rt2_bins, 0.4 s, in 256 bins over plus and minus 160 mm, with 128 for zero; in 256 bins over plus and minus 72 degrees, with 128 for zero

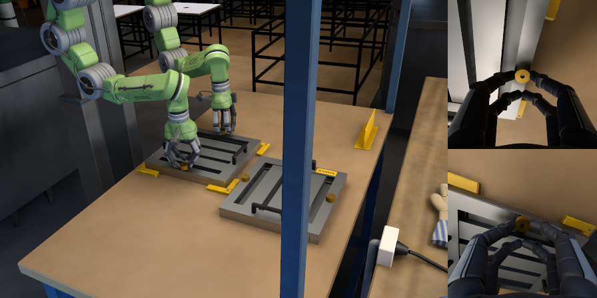R 405 -202 53, -3 7 -100, -93 -37 0, 19, tips 18 -17 147, 18 18 146, -18 6 143, -18 -8 143. L 427 33 53, 7 1 -100, -19 98 0, 19, tips 19 17 147, 18 -18 146, -18 -8 143, -18 7 143. Base. Camera 1050 -1099 709, -43 76 -49, 88 46 -5

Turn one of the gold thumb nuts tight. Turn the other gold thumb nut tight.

0 140 126 128 128 128 37 246 128 127 128 128 129 129 128 129 128 128 127 129 124 117 128 129 128 37 247 128 128 128 128 128 128 128 128 128 128 128 128 128 128 128
